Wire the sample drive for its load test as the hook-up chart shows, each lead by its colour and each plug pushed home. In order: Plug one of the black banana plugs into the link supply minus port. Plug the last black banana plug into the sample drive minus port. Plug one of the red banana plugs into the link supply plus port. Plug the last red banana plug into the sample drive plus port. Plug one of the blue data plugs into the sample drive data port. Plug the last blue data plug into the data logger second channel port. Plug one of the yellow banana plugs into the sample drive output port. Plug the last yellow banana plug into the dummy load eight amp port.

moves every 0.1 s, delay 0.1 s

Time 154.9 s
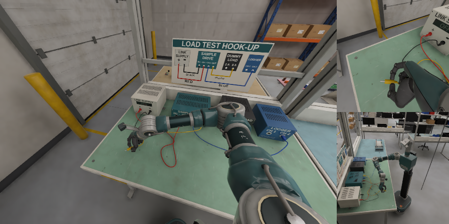C542 R456636325468584456465533588000t517536606i522556608m507545563r490543556l478542551e559575325 E475542

R557497494491522497500i502485491
R557498495491522498500
R558498495492522498500
R558499495492521499500
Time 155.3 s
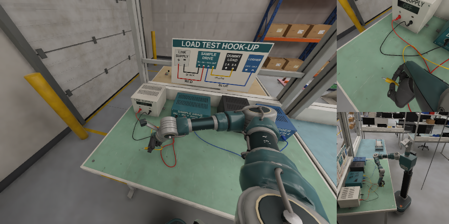C542 R479634324457580458495544590000t518536606i519556608m507545563r490543556l478542551e580572317 E475542

R557498497493521499500
R557499498493522500500
R556499498493522501500t503514492i503487492r500500499
R557500499494522501500i503488493
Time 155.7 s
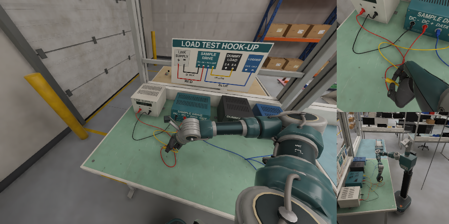C542 R502634323445576466522553582000t518536606i519556608m507545563r490543556l478542551e599566302 E475542

R557500500494522501500t502509496i502492496m500501499
R557500500495522502500t501507497i501493497
R556500501495522502500
R556501501496521502500e519478452
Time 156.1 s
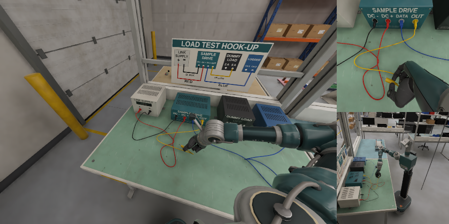C542 R524634323434573479544559567000t519536606i518556608m507546562r490543556l478542551e612556283 E475542

R557502502496521502500
R557501503497521503500
R557502504497521502500
R556502505498521502500
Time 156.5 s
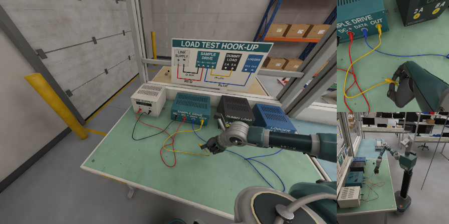C542 R550634326428569499561565545000t519536606i518556608m507546562r490543556l478542551e618545261 E475542

R555503505498521502500e503488470
R556503506499521502500e502493473
R555503507499521502500
R555503508499522502500
